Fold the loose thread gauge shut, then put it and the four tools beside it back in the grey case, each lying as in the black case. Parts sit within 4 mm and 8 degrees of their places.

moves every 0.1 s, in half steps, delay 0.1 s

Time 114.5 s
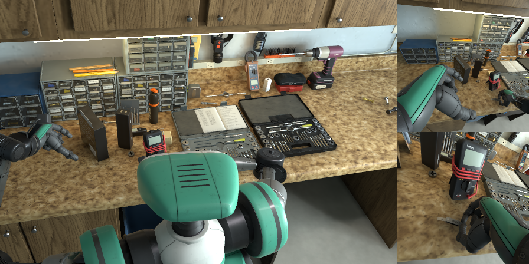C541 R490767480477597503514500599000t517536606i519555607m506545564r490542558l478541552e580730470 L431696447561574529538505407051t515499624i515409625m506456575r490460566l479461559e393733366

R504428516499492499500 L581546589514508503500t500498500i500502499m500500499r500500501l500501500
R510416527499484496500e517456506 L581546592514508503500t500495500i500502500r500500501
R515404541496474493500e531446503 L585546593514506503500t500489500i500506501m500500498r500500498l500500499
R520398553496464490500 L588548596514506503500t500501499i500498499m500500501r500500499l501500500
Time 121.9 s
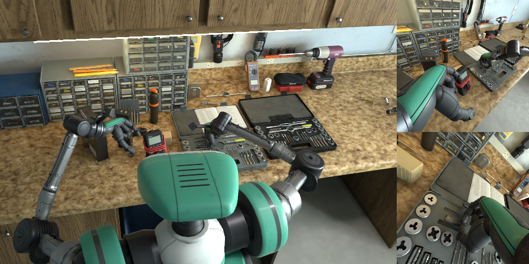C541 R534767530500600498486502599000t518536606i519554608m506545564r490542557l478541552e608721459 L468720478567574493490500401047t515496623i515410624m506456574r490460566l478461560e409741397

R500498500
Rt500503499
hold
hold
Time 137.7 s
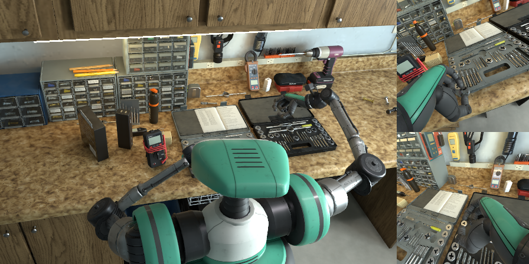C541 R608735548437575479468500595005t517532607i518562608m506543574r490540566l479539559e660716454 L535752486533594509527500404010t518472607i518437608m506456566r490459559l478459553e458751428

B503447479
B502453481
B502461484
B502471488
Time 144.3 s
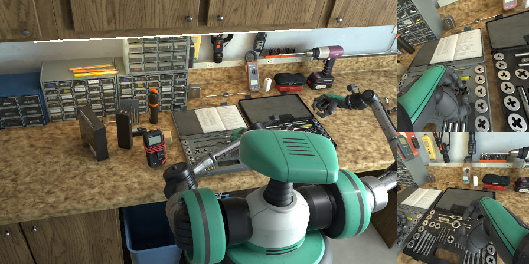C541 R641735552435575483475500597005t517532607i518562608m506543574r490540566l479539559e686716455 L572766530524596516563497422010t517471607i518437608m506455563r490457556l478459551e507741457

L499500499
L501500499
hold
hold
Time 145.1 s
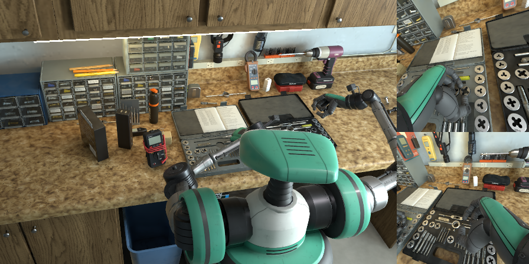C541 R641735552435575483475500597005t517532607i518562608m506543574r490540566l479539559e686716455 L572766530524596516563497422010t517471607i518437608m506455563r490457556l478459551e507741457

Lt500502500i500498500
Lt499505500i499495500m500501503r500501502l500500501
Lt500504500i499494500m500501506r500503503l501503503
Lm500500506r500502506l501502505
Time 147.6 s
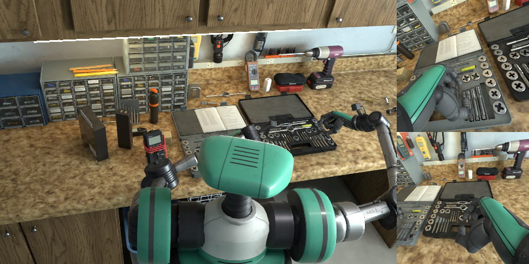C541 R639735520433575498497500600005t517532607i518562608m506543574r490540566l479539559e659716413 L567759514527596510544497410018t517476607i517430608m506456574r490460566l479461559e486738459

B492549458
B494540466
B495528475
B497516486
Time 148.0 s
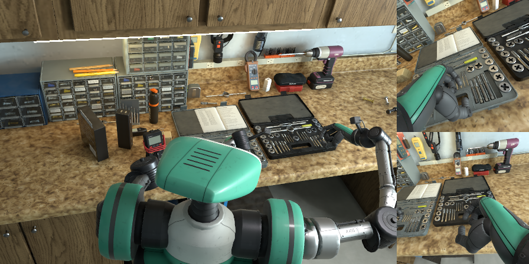C541 R634734505434575506508500600005t517532607i518562608m506543574r490540566l479539559e645716398 L563759507528596507534497406018t517476607i517430608m506456574r490460566l479461559e478738461

hold
hold
hold
hold
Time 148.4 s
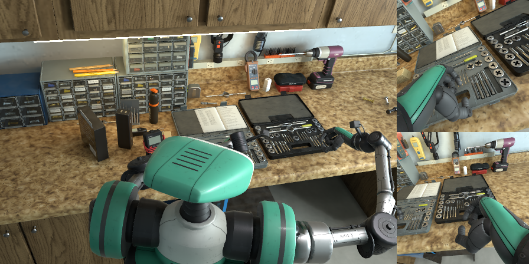C541 R635735503434574507510500600005t517532607i518562608m506543574r490540566l479539559e644716396 L563760506528596507532497405018t517476607i517430608m506456574r490460566l479461559e477738461

hold
hold
hold
hold
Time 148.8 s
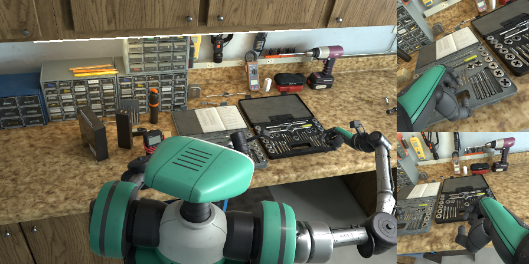C541 R634735503434575507510500600005t517532607i518562608m506543574r490540566l479539559e644716396 L562759506528596507532497405018t517476607i517430608m506456574r490460566l479461559e477738461

L493494501t499505500i499495500
L482486504499502501500t498510503i498490503
L456468512499506504500t497515511i498485511
L432448519500510506500t499515515i499489514e437460525
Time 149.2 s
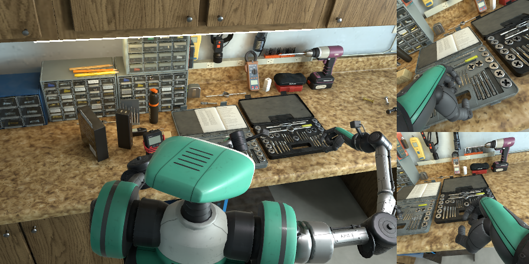C541 R634735503434574507510500600005t517532607i518562608m506543574r490540566l479539559e644716396 L559757507527596505530497405032t515486611i515419613m506456574r490460566l479461559e474738462

L413432526498512507500t500510512e409424533
L403426527497512508500i500497505e402412528
L401424527497514508500e412432513
L401426527497514508500i500498501e421456502
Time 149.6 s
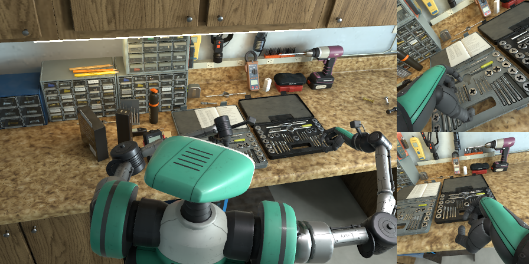C541 R634735503434574507510500600005t517532607i518562608m506543574r490540566l479539559e644716396 L540743512522598503522498403046t515496623i515411624m506456574r490460566l479461559e456724467

L401424527497514508500e431464495
L401426527496514510500e436466492
L401426527497514508500e439466489
L398434527498514510500e438470485
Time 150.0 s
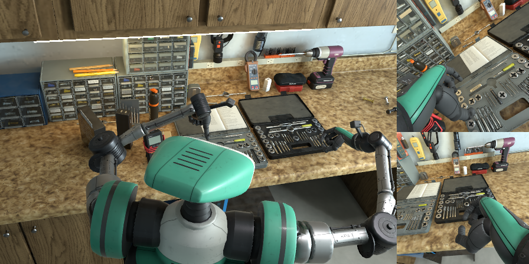C541 R634735503434575507510500600005t517532607i518562608m506543574r490540566l479539559e644716396 L520728518516599499513497401047t515495623i515411624m506456574r490460566l479461559e443717465

L392450524498518513500
L384468521501522516500
L380482520503526517500
L377490517504528518500
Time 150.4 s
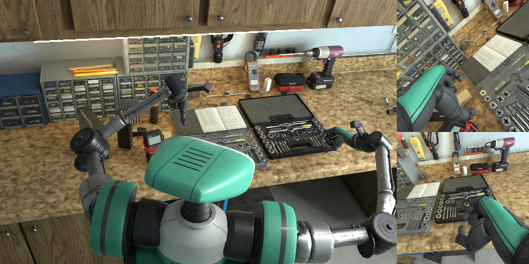C541 R634735503434574507510500600005t517532607i518562608m506543574r490540566l479539559e644716396 L497721522506600499498499400047t515496623i515411624m506456574r490460566l479461559e429714460

L377492517504528518500
L375494518504528518500
L375492518504528518500e438492454
L377492517503526517500e447494457
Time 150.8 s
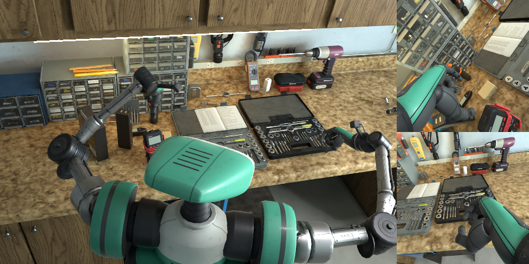C541 R634735503434574507510500600005t517532607i518562608m506543574r490540566l479539559e644716396 L472719526494600501479500402047t515496623i515411624m506456574r490460566l479461559e415714451

L381492515503526517500e458498463
L385494514504526516500
L384494515505526517500
L380494517504526518500
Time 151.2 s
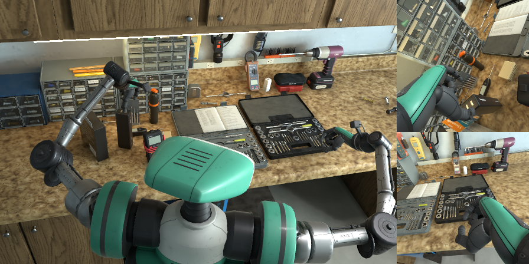C541 R634735503434575507510500600005t517532607i518562608m506543574r490540566l479539559e644716396 L448718530483598506462499408047t515496623i515411624m506456574r490460566l479461559e407713443

L377494517504528518500
L375496515505530520500
L378506515510532519500
L381522515514536520500
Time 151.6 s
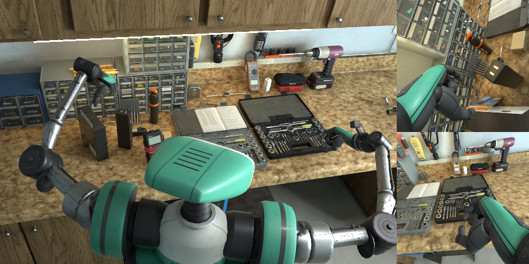C541 R634735503434575507510500600005t517532607i518562608m506543574r490540566l479539559e644716396 L423718533473595515444497417047t515496623i515411624m506456574r490460566l479461559e403713438

L385538514520544520500
L387552513524550522500
L390558513527552522500e475508454
L391562514527550522500
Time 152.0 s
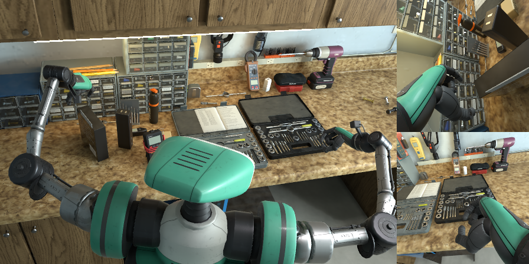C541 R634735503434575507510500600005t517532607i518562608m506543574r490540566l479539559e644716396 L403725537468588535424498436047t515496623i515411624m506456574r490460566l479461559e398715430

L404564516525548520500
L423570519522544517500
L470580529518532513500
L511590537513522510500
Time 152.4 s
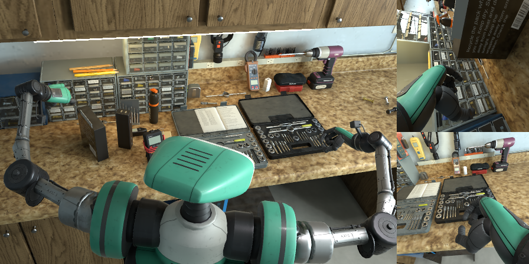C541 R634735503434575507510500600005t517532607i518562608m506543574r490540566l479539559e644716396 L385738541473577558408497462047t515496623i515411624m506456574r490460566l479461559e398719430

L540592539508514506500
L546582536506510503500
L535556525504506501500
L520530514
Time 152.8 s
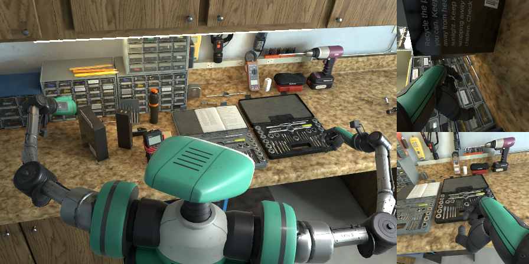C541 R634735503434575507510500600005t517532607i518562608m506543574r490540566l479539559e644716396 L392756549476572565405495470047t515496623i515411624m506456574r490460566l479461559e402726434

L507510504
hold
hold
hold
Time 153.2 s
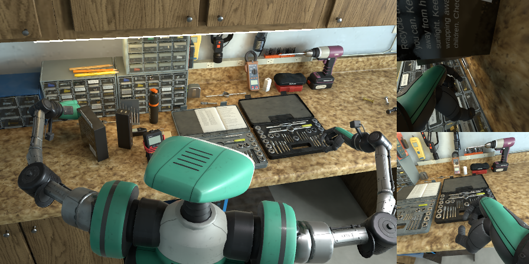C541 R634735503434575507510500600005t517532607i518562608m506543574r490540566l479539559e644716396 L394758550476572566404495471047t515496623i515411624m506456574r490460566l479461559e402726434

hold
L499500499
L499504499
L501508499
L503512500
L501512499
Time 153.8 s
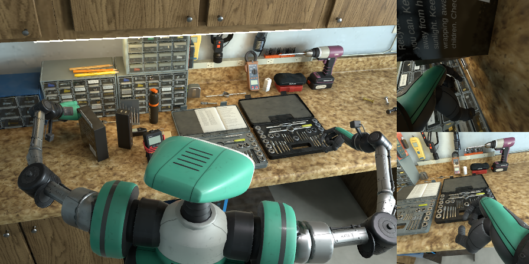C541 R634735503434575507510500600005t517532607i518562608m506543574r490540566l479539559e644716396 L394760550476572566404495471047t515496623i515411624m506456574r490460566l479461559e402727434

L501510499
L501510499
L501510499
L500512500
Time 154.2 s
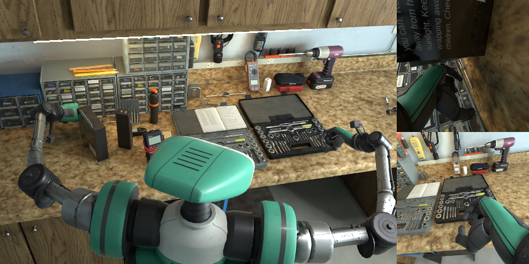C541 R634735503434575507510500600005t517532607i518562608m506543574r490540566l479539559e644716396 L394762550476572565404495471047t515496623i515411624m506456574r490460566l479461559e402728434

L500510500
L500510500
L500510500
L500510500
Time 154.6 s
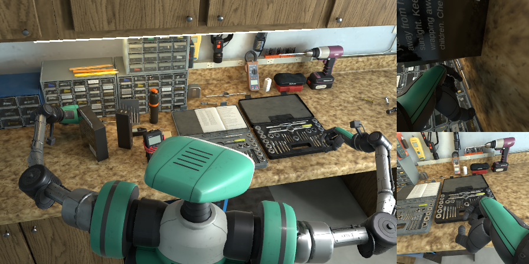C541 R634735503434575507510500600005t517532607i518562608m506543574r490540566l479539559e644716396 L394764550476572566404495471047t515496623i515411624m506456574r490460566l479461559e403728434

L499512499
L499508499
hold
L500498500i501500500
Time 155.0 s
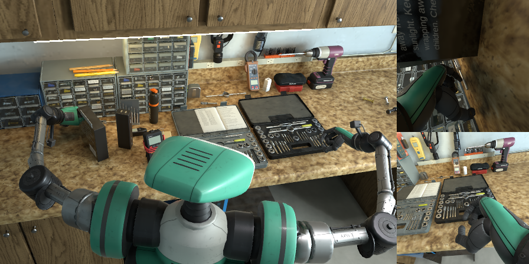C541 R634735503434575507510500600005t517532607i518562608m506543574r490540566l479539559e644716396 L394765550477572566404496471047t515496623i514411624m506456574r490460566l479461559e403729434

hold
hold
Li501500500
hold
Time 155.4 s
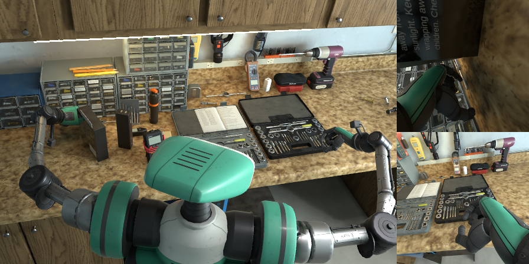C541 R634735503434575507510500600005t517532607i518562608m506543574r490540566l479539559e644716396 L394765550476572566404495471047t515495623i515411624m506456574r490460566l479461559e403729434

hold
hold
L499502499
L496502499
L493500498
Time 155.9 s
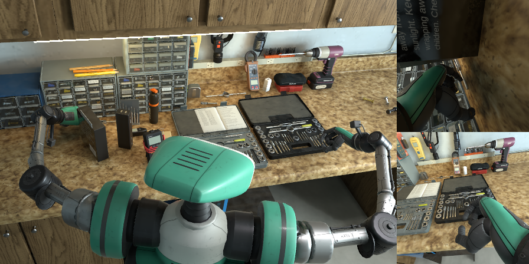C541 R634735503434575507510500600005t517532607i518562608m506543574r490540566l479539559e644716396 L394765550477572566404495471047t515495623i515410624m506456574r490460566l479461559e403729434

L492500497i501501500
L486502494
L479502493i501502500
L476500493
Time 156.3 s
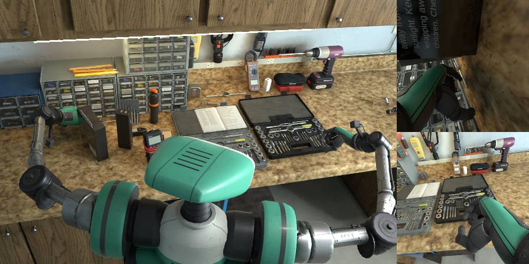C541 R634735503434575507510500600005t517532607i518562608m506543574r490540566l479539559e644716396 L392765549477572566404495471047t515495623i515409624m506456574r490460566l479461559e403729434

L476502493
L476502493
L476502493i501503501
L476502493
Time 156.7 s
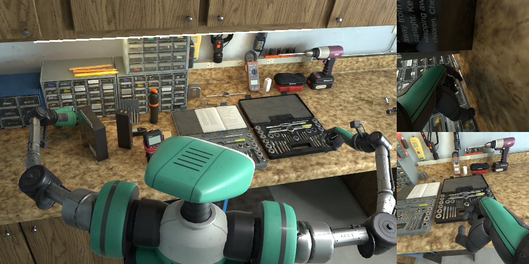C541 R634735503434575507510500600005t517532607i518562608m506543574r490540566l479539559e644716396 L387765548477572566404496471047t515495623i515410624m506456574r490460566l479461559e403728434

L477502494
L479502493
L483502494
L487502496
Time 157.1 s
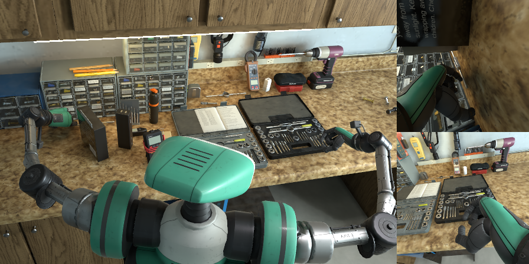C541 R634735503434575507510500600005t517532607i518562608m506543574r490540566l479539559e644716396 L383765546477572566404496471047t515495623i515411624m506456574r490460566l479461559e403728434

hold
hold
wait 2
L493502498
L485502496
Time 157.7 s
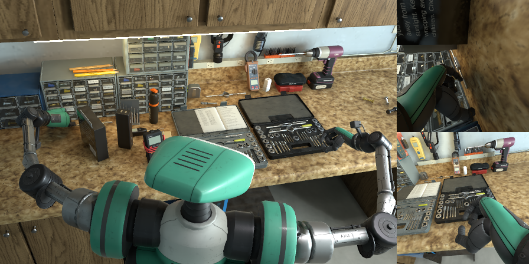C541 R634735503434575507510500600005t517532607i518562608m506543574r490540566l479539559e644716396 L382765546477572566404496471047t515495623i515411624m506456574r490460566l479461559e403728434

L475502491i501503500
L466502488
L462502487
L461502485
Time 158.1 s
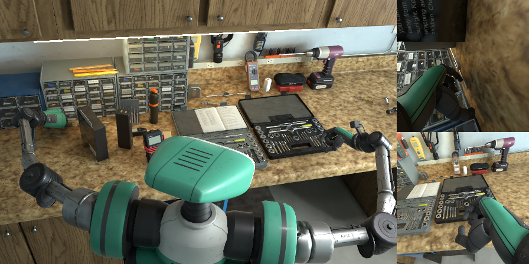C541 R634735503434575507510500600005t517532607i518562608m506543574r490540566l479539559e644716396 L377765544477572566404496471046t515495623i515412624m506456574r490460566l479461559e404727436

L462502487
L463502485i501501500
L465502481
L468502476
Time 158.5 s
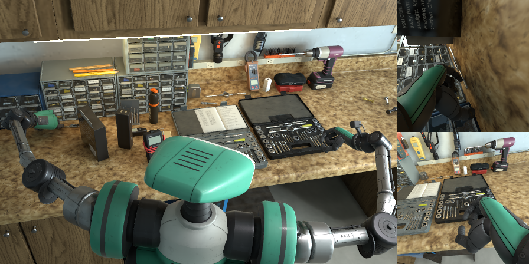C541 R634735503434575507510500600005t517532607i518562608m506543574r490540566l479539559e644716396 L370765541477572566404496471046t516495623i515411624m506456574r490460566l479461559e405725438

L468500473
L468500470
L469502468
L471502470
